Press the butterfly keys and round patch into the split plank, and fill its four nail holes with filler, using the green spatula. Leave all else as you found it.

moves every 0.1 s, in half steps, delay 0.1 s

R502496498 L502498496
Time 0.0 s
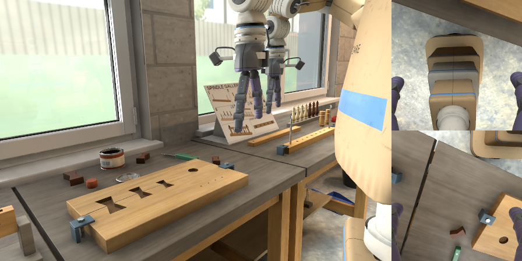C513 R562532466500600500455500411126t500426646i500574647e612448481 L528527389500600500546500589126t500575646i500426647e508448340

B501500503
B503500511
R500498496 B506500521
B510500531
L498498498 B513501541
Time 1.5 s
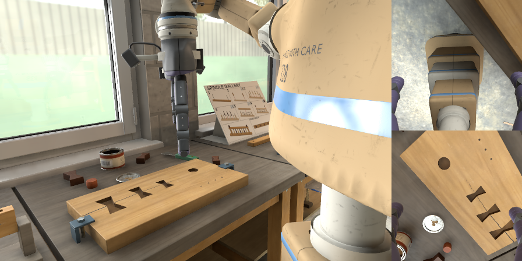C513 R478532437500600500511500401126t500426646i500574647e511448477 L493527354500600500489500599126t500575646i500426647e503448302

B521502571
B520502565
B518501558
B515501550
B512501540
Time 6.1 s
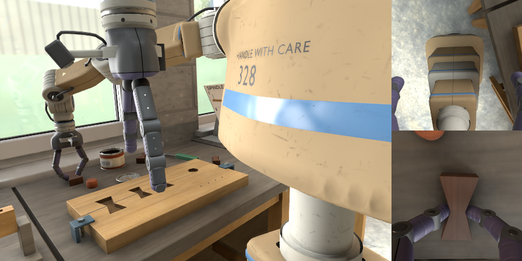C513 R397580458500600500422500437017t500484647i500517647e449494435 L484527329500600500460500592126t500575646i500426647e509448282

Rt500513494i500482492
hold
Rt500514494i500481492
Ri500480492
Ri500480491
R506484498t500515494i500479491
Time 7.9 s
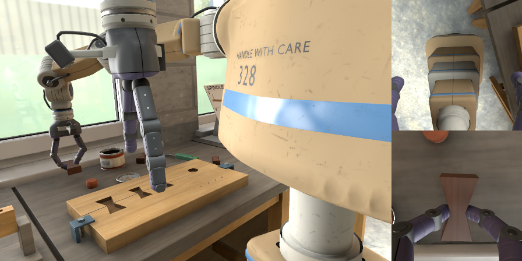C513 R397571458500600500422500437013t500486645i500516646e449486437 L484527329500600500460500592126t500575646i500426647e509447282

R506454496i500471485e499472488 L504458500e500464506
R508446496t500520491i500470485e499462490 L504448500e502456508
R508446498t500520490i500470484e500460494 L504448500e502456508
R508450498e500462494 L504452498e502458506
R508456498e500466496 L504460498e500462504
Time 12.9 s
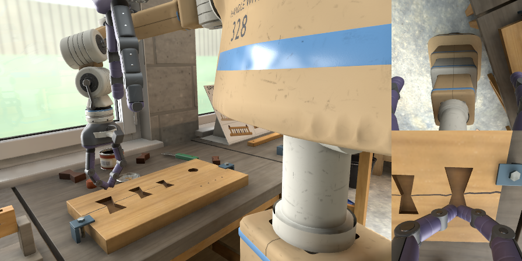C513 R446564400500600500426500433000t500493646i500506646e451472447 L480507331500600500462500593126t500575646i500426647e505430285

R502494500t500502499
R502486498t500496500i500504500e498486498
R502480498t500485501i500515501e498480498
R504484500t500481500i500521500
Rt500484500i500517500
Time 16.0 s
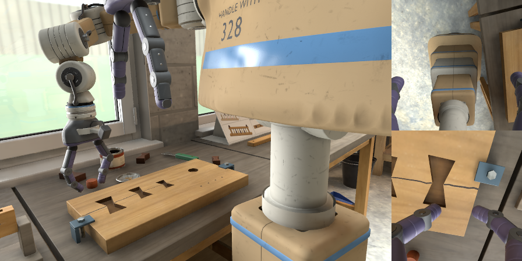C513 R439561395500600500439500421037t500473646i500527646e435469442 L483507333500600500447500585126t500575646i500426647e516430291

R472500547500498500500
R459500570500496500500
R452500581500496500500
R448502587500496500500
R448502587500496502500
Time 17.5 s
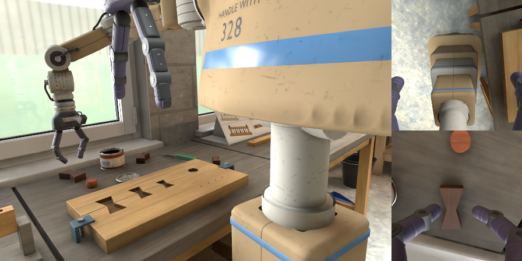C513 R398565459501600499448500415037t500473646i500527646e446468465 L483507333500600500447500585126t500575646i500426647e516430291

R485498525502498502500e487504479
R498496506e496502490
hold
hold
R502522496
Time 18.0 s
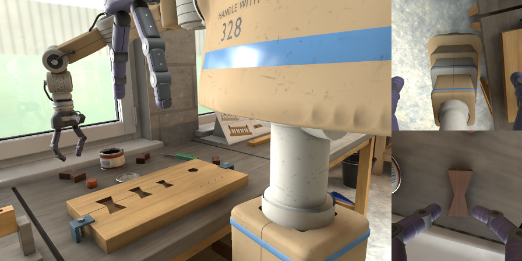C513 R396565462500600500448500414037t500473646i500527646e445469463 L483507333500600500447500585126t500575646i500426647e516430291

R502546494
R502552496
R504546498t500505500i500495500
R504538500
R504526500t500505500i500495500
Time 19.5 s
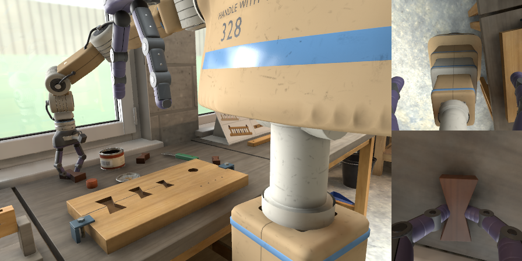C513 R395580462500600500449500414012t500486645i500515646e442478456 L483507333500600500447500585126t500575646i500426647e516430291

hold
hold
hold
R506494500
hold
hold
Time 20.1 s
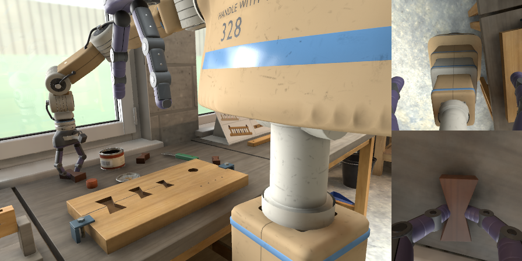C513 R395580462500600500449500414012t500486645i500515646e442478457 L483507333500600500447500585126t500575646i500426647e516430291

hold
R504472498
R504450498
R506444500
R506452500
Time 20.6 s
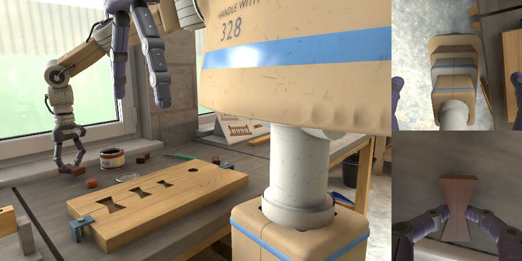C513 R395572462500600500449500414012t500486645i500515646e443473460 L483507333500600500447500585126t500575646i500426647e516430291

R504470498
hold
hold
hold
hold
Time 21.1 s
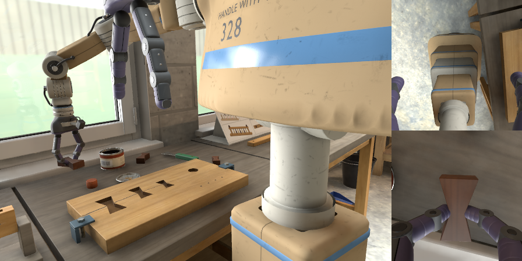C513 R395569462500600500448500414012t500486645i500515646e444471461 L483507333500600500447500585126t500575646i500426647e516430291

hold
B497503500
B490512500
B480524500
B471535500
B468539500
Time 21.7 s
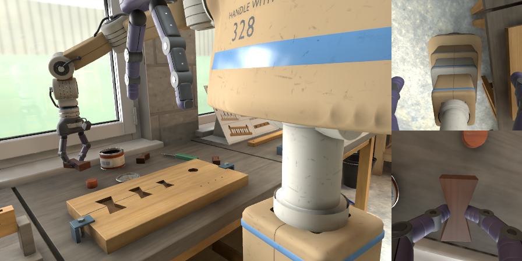C513 R407569458500600500449500414012t500486645i500515646e456471459 L495507330500600500447500585126t500575646i500426647e528430286

B467540500
B472533500
B479525500
B490512500
hold
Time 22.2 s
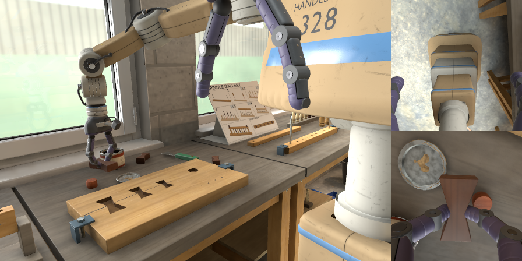C513 R427569452500600500448500414012t500486645i500515646e473472451 L514507323500600500447500585126t500575646i500426647e546430282

hold
hold
hold
hold
hold
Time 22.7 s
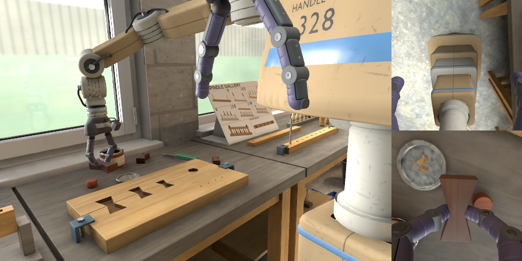C513 R426569452500600500448500414012t500486645i500515646e474471452 L514507323500600500447500585126t500575646i500426647e546430281

hold
R513494475500504500500
R523490449500508500500
R534488426500512500500
R538488412500514500500
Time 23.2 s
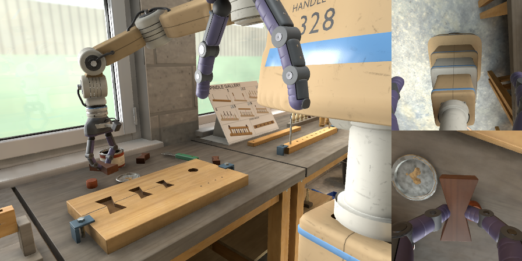C513 R429568443500600500444500417012t500486645i500515646e475470454 L514507324500600500447500585126t500575646i500426647e546430281

R541488406500516500500
R541488406500516500500
R541488406498516498500
R539488404498516498500
R537488408500514500500e476498461
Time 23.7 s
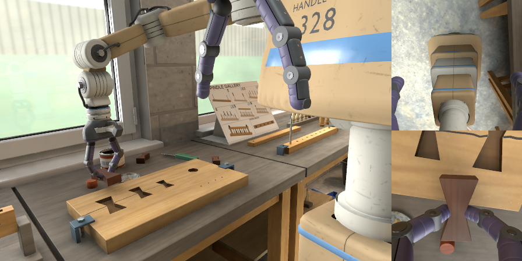C513 R440566417500600500432500426012t500486645i500515646e473471451 L514507323500600500447500585126t500575646i500426647e546430281

R538488410500514500500
R532490426498512500500
R523492447498510498500
R513494473
R508496492
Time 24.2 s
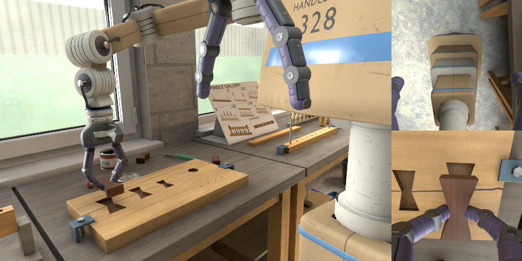C513 R446564401500600500426500433012t500486645i500515646e469471442 L514507323500600500447500585126t500575646i500426647e546430282

hold
hold
R502496500
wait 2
R500498500
hold
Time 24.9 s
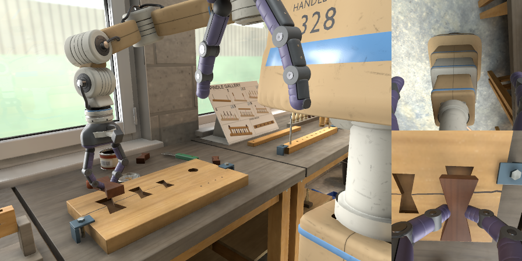C513 R446564401500600500426500433012t500486645i500515646e469471442 L514507323500600500447500585126t500575646i500426647e546430281

hold
hold
R506514494500500502500
R507530490
R506530492
R506522496
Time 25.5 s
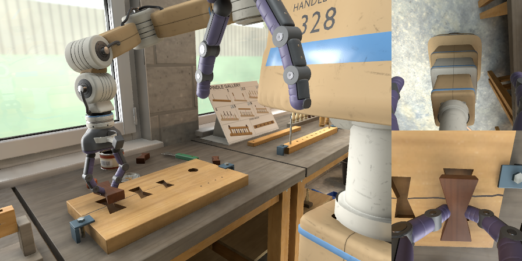C513 R447569399500600500426500433012t500486645i500515646e468474440 L514507323500600500447500585126t500575646i500426647e546430281

hold
R504500500
R502496500
hold
hold
R502496500502498500500
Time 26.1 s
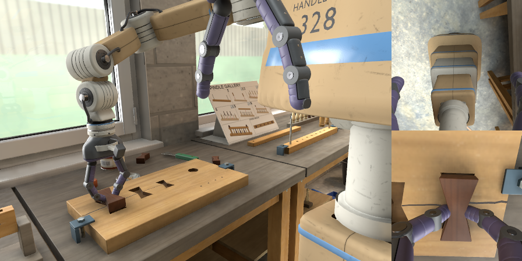C513 R447572399500600500426500433012t500486645i500515646e468474440 L514507323500600500447500585126t500575646i500426647e546430281

R504498498
R504502498
R504504500
R502506500
R502506500
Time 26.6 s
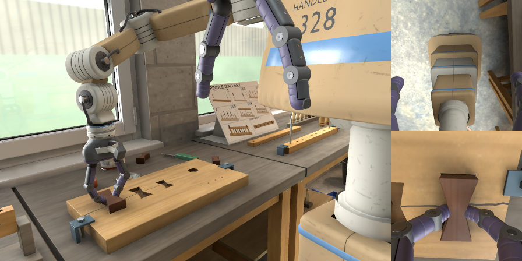C513 R447573399500600501427501432012t500486645i500515646e468475439 L514507323500600500447500585126t500575646i500426647e546430281

R502504500
hold
hold
hold
R502498500
R502500498t500515494i500477490
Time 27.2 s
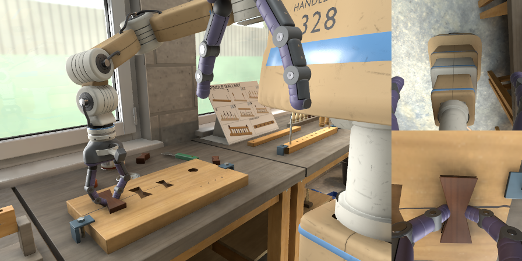C513 R447574399500600501427500432012t500486645i500515646e468476439 L514507323500600500447500585126t500575646i500426647e546430282

Rt500505498i500492497
Rt500499500i500501500
Rt500497500i500503500
Rt500497500i500504500
hold
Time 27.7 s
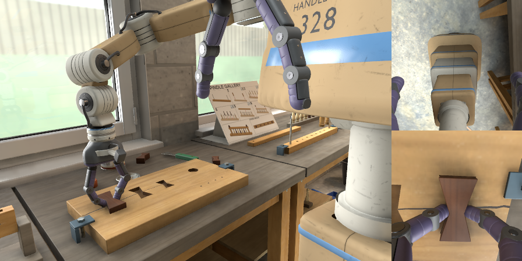C513 R447574399500600501427500432018t500483645i500517646e468476439 L514507323500600500447500585126t500575646i500426647e546430282

hold
hold
R504494500
R502480502t500499500
R500468502498500500500t500499500
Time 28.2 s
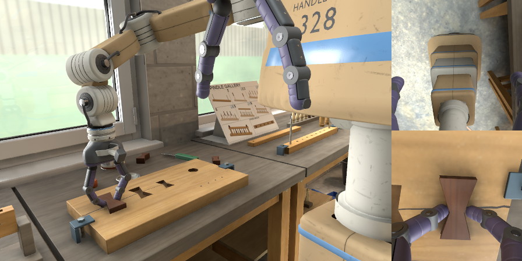C513 R447573399500600501426500432021t500481645i500519646e468475439 L514507323500600500447500585126t500575646i500426647e546430282

R502474500t500498501i500501501
R502488500
Ri500501501
Rt500505500i500495500
hold
Rt500505500i500495500
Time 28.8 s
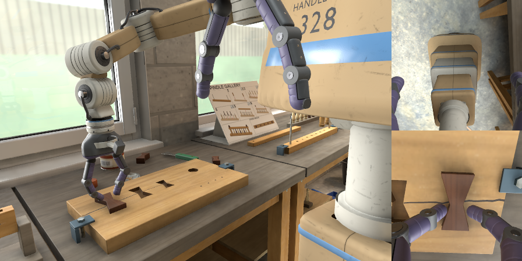C513 R447570399500600500426500432019t500482646i500518647e468474440 L514507323500600500447500585126t500575646i500426647e546430281

Rt500505500i500495500
Rt500505500i500495500
Rt500505500i500495500
Rt500505500i500495500
Rt500505500i500495500
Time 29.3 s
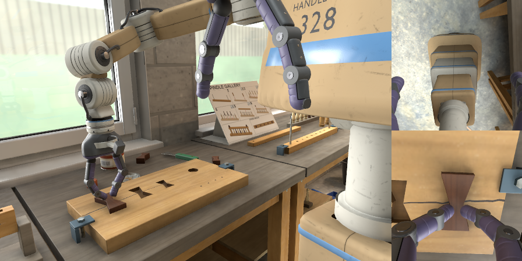C513 R447570399500600500427500432004t500490646i500511647e468474440 L514507323500600500447500585126t500575646i500426647e546430281

Rt500505500i500495500
R502502500t500502499i500496498
R502508500t500509495i500486493
R504510500t500504498i500493497
R504508500
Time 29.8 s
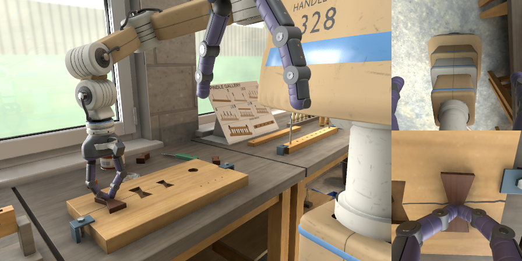C513 R447571399500600500427500432000t500494645i500506646e468474440 L514507323500600500447500585126t500575646i500426647e546430281

R502508500t500510496i500484493
Rt500518491i500474486
Rt500521489i500470482
hold
R502506500t500520489
R506486504t500511493i500481489
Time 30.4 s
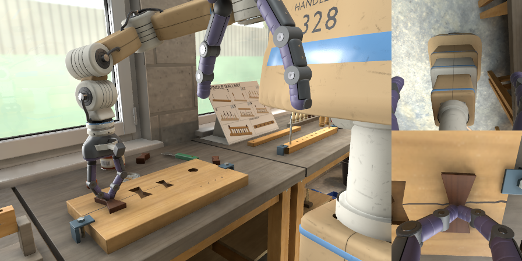C513 R447571399500600500427500432000t500495645i500505646e468475440 L514507323500600500447500585126t500575646i500426647e546430282

R513468511500504500500t500494499i500501498
R534468536500510502500t500484501i500516501
R557480563500516502500t500483501i500518501
R568490579500520500500i500515502
R568494581500520498500
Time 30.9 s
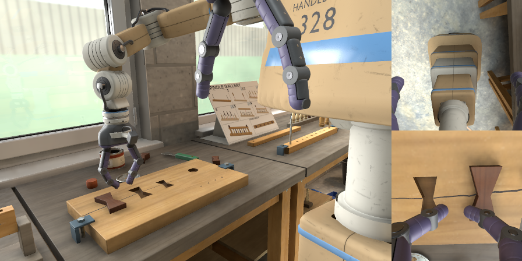C513 R457566411499600500420499441026t500478646i500521646e476471455 L514507324500600500447500585126t500575646i500426647e546430282

R568496583500520498500
R568496581500520500500
R570496585500520500500
R570496585500520500500
R570496583500520498500e589480554 Le500500504
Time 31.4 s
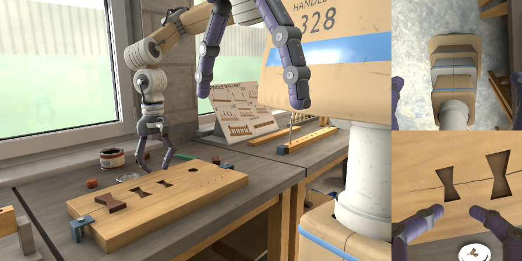C513 R475566434499600500410499457030t500476646i500523647e496465474 L514507324500600500447500585126t500575646i500426647e546430281

R570494583500522498500
R572496580500522500500
R570496583502520500500
R570496583500520500500e597472519
R570496585500520500500e603478513
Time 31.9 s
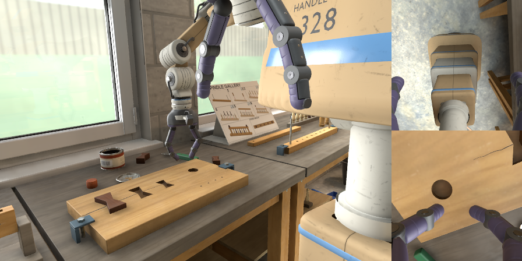C513 R493565457500600500403500475030t500476646i500523647e523458484 L514507323500600500447500585126t500575646i500426647e546430281

R570496585500522500500
R570496585500522500500
R570494583500520500500
R564494575500518500500
R553496563502516500500
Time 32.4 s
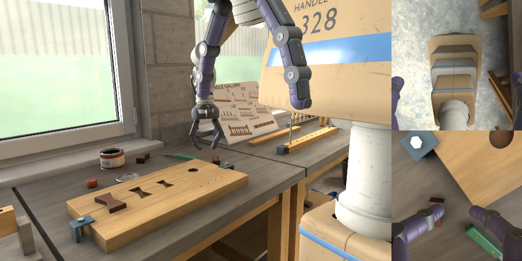C513 R511565479500600499400500494030t500476646i500523647e546452483 L514507323500600500447500585126t500575646i500426647e546430281

R540498546502512500500
R523498525
R508496508500502500500
hold
hold
R502522500
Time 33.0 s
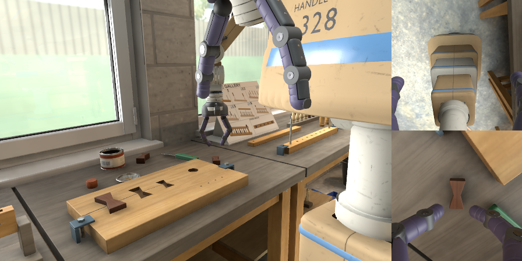C513 R516565486500600500400500500030t500476646i500523647e550451482 L514507323500600500447500585126t500575646i500426647e546430281

R502548502
R502552500
R502546500t500504501i500495500
R502536500
R502526498t500505500i500494500
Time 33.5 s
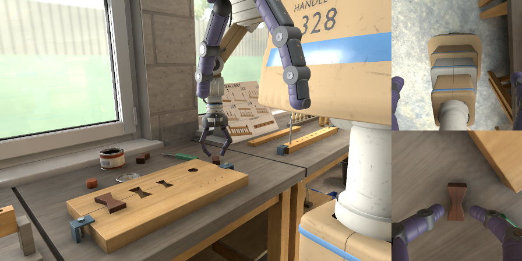C513 R516577486500600500400500500026t500478646i500521647e546461484 L514507324500600500447500585126t500575646i500426647e546430281

R502512498t500506500i500494500
Rt500506500i500494500
Rt500506500i500494500
Rt500506500i500494500
Rt500502499i500498499
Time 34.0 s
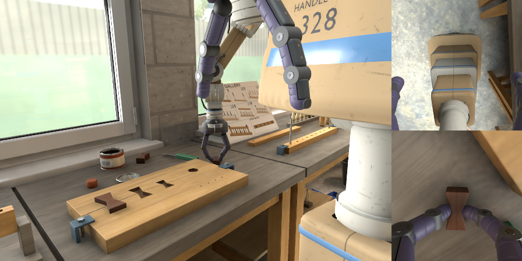C513 R516580486500600500400500500010t500486647i500513647e546462484 L514507323500600500447500585126t500575646i500426647e546430281

Rt500509496i500487494
Rt500516492i500476487
Rt500521489i500469482
hold
hold
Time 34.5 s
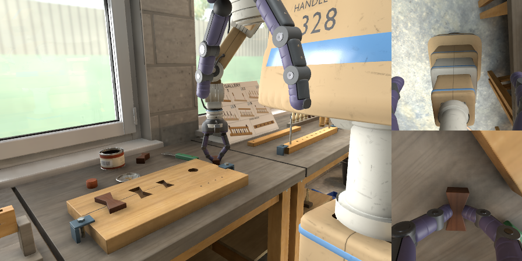C513 R516580486500600500400500500006t500488646i500511646e546462484 L514507324500600500447500585126t500575646i500426647e546430281

R502472498
R500448494500498500500
R487446475500490500500
R470458451500482500500
R452470430500476500500
